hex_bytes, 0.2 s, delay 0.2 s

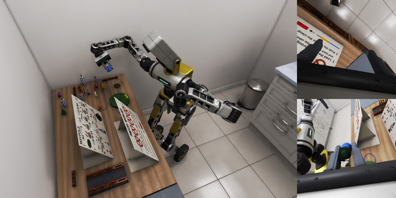R -286 808 1091, 57 37 -73, -82 33 -47, 25. L 159 832 665, 0 100 0, 72 0 -69, 110. Base. Camera 1147, 0 72 70, 100 1 0

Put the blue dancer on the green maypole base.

7048138417B37397CFFFF800800800800800800000800800800
